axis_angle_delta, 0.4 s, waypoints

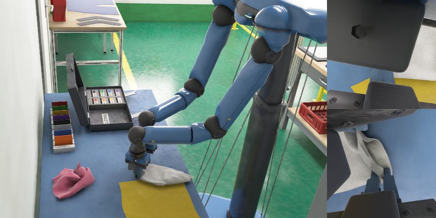R 476 64 14, 0 3 -100, 80 -59 -2, 12. L 521 154 19, -8 -11 -99, -81 59 0, 3. Base. Camera 792 1426 1102, -23 -83 -50, -97 23 8

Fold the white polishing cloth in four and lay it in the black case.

right position: -0.6 0.3 -0.3; rotation: 0.02 1.00 0.06 0.4; gripper: 0.3
left position: 0.1 0.0 0.0; gripper: 0.1
base: 0.0 0.0 0.0
